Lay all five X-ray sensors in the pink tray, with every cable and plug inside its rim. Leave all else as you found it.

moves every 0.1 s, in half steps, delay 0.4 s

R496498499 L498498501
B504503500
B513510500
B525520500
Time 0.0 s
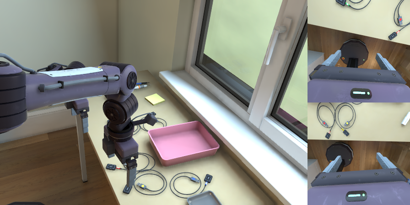C534 R490652389500600500555500416110e449556333 L442674465500600500555500416110e358650480

L500502508 B535528500
B541533501
B543535501
B541533500
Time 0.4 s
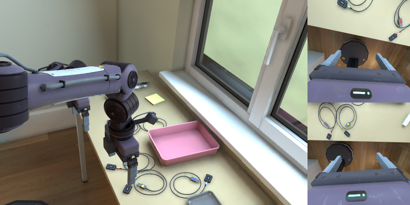C534 R491651394500600501555501416110e451556340 L444673470500600501555501416110e360650486

B534527500
B524519500
B512509500
hold
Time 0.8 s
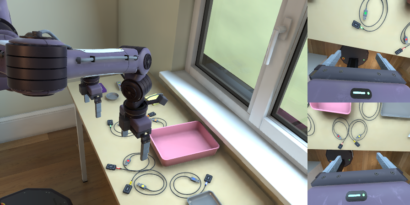C534 R500652421500600500555500416110e458556362 L452674497500600500555500416110e367650509

hold
hold
hold
hold
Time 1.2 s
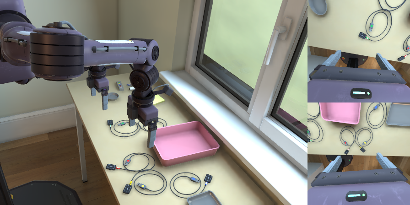C534 R502651426500600500555500417110e461556370 L454674502500600500555500416110e370650517

hold
hold
hold
hold
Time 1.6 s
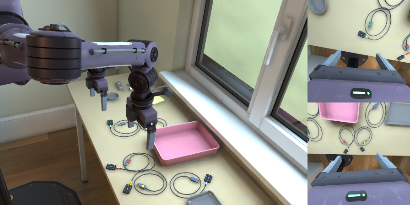C534 R502652425500600500555500416110e461556370 L454674502500600500555500416110e370650516

L485498529501492496500
L469498562501484494500
L457498586502478492500
L453500596502474490500
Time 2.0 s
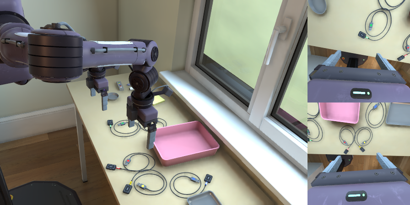C534 R502652425500600500555500416110e461556370 L454674502500600500555500417110e370650517

L452500600502472490500
L452498600504472491500
L451498601504472491500
L452498598504474491500
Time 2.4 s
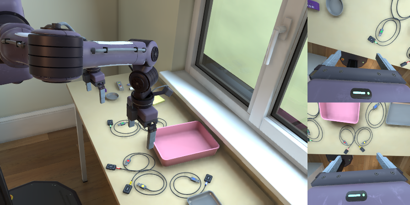C534 R502651426500600500555500417110e461556370 L446674519505600502567498426110e359652522

L458498582504478493500
L469500560501484494500
L484500533500492498500
hold
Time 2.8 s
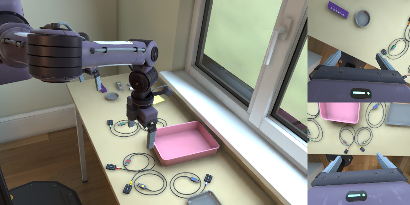C534 R502652426500600500555500416110e461556370 L436673541512599506581494441110e346652524

hold
hold
L496500501
hold
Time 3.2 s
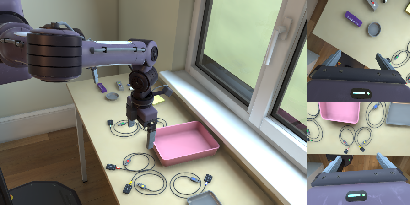C534 R502652426500600500555500416110e461556370 L432673549514599507585492448110e343652522

R496494499 L498494501
R496482499e501482502 L498482500e504484501
R498466500e503464503 L498468500e502466500
R498452500e501456502 L498454500e502458500
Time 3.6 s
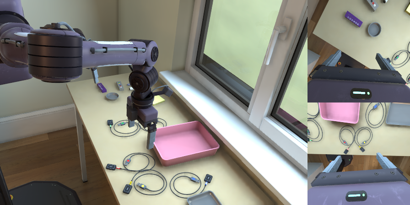C534 R502651426500600500555500416110e461556370 L432673549513599507585492448110e343652522

R496446501e500456500 L496448501e505460503
R496450501e500456502 L498450501e505460503
R496458499e501458502 L498458501e504460501
R496460499e501460502 L498460500e502460500
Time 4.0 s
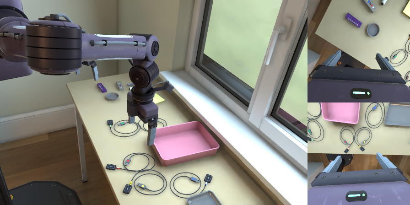C534 R502643426500600500555500416110e461550370 L432665549514599507585492448110e343646523

R496460499e503460503 L498464500e500460500
R496470501e505464503 L498474500e497460497
Re505480503 L496488501e499476498
Le500496498
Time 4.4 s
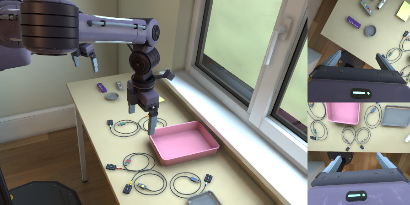C534 R502634426500600500555500416110e461541370 L432656549514599507585492448110e344637523

hold
hold
hold
hold
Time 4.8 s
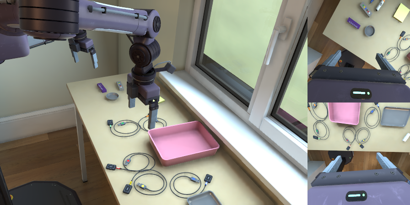C534 R502632426500600500555500416110e461536370 L432654549513599507585492448110e343631522

R498498500
R502502500502500499500
R505508503505498497500
R507514504505498495500e500524492
R511518507506498493500e500534490
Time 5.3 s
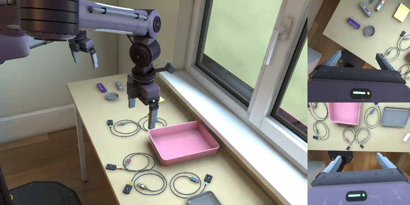C534 R502632426500600500555500416110e461536370 L432653549514599507585492448110e343632522

R514524510508496492500e500538490
R518530512510496492500e499544487
R520534513511496490500e497554487
R519540515511494488500e496562491
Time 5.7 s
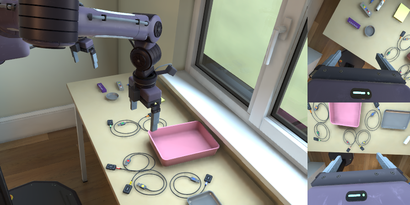C534 R504635427503600504556502417110e461541368 L432654549513599507585492448110e343632522

R520544519509494488500e495568488
R519550523509496488500e493576494 Le505506503
R520552527510494486500e490580498
R523552532508492483500e489584504
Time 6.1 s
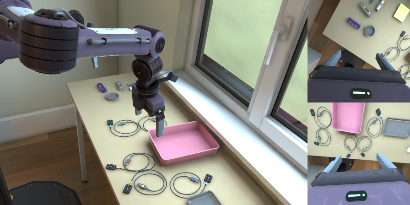C534 R509643430510599512560504420110e460552365 L432653549514599507585492448110e343631522

R521558532504490482500e487594511
R524554537502488482500e485596519
R522556538500488484500e483596527
R515560541496488483500e481596535
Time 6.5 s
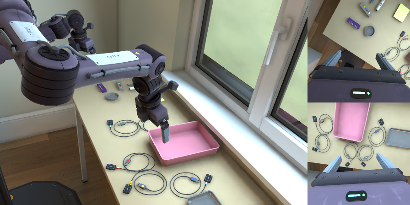C534 R515655435518596519564503423110e458569365 L432654549514599507585492448110e343632522

R508560545494486484500e480594542
R503560548491484487500e477590552
R502554554486482489500e477586560
R503544558484478488500e477582569
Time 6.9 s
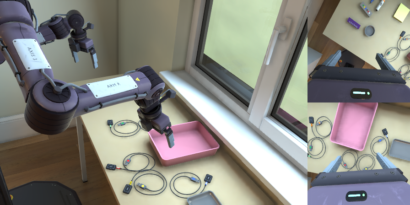C534 R520668444528593521571495429110e455590371 L432654549513599507585492448110e343632522

R504534561482476490500e478576575
R504526561481474491500e479566579
R498522561481472495500e480556584
R485520562479470501500e480548586
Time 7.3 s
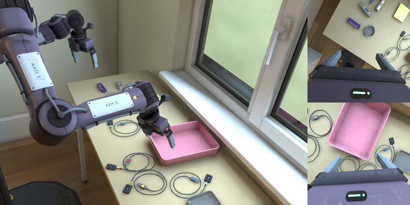C534 R521680455534593517579482441110e450609383 L432654549513599507585492448110e343632522

R477516562478468505500e482538586
R474512559480468508500e482530582
R472508557481466510500e483524578
R471502555485466511500e487516573
